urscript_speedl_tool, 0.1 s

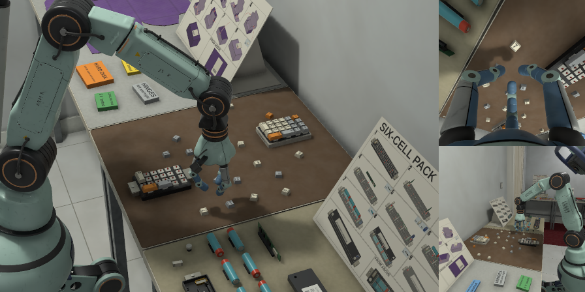R -4 1138 1338, 0 100 -1, -53 1 85, 27, tips 0 -22 146, 19 11 147, -19 11 146. Base. Camera 1199, 0 61 80, 100 -1 0

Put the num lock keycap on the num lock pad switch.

speedl(in_tool([-0.069, -0.050, 0.030, -0.08, 0.00, 0.27]), a=5)
rq_move(205)
set_thumb([0.000, 0.000, 0.000])
set_index([0.000, 0.000, 0.000])
set_middle([0.000, 0.000, 0.000])
set_base([0.000, 0.000, 0.00])
